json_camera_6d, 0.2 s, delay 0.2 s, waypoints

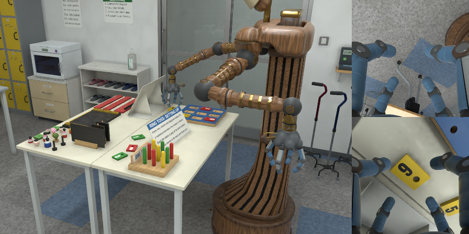R -32 -118 2859, -1 93 36, -35 34 -88, 102, tips 0 -61 179, 61 0 179, 0 61 179, -62 0 179. L 488 220 1529, 0 93 36, -80 -22 56, 80, tips 0 49 179, 49 0 179, 0 -50 179, -50 0 179. Base. Camera 1755, 1 -93 -37
{"right": {"position": [-0.032, -0.118, 2.859], "rotation": [0.939, 0.131, -0.319, -0.345, 0.339, -0.875], "gripper": 0.102, "thumb": [0.000, -0.061, 0.179], "index": [0.061, 0.000, 0.179], "middle": [0.000, 0.061, 0.179], "ring": [-0.062, 0.000, 0.179]}, "left": {"position": [0.488, 0.220, 1.529], "rotation": [-0.598, 0.288, -0.748, -0.801, -0.220, 0.557], "gripper": 0.080, "thumb": [0.000, 0.049, 0.179], "index": [0.049, 0.000, 0.179], "middle": [0.000, -0.050, 0.179], "ring": [-0.050, 0.000, 0.179]}, "base": [0.000, 0.000, 0.000]}

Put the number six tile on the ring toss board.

{"right": {"position": [-0.032, -0.107, 2.863], "rotation": [0.939, 0.133, -0.318, -0.345, 0.341, -0.875], "gripper": 0.094, "thumb": [0.000, -0.056, 0.179], "index": [0.056, 0.000, 0.179], "middle": [0.000, 0.056, 0.179], "ring": [-0.057, 0.000, 0.179]}, "left": {"position": [0.488, 0.220, 1.528], "rotation": [-0.603, 0.283, -0.746, -0.797, -0.220, 0.562], "gripper": 0.080, "thumb": [0.000, 0.049, 0.180], "index": [0.049, 0.000, 0.179], "middle": [0.000, -0.049, 0.179], "ring": [-0.049, 0.000, 0.179]}, "base": [0.000, 0.001, 0.001]}
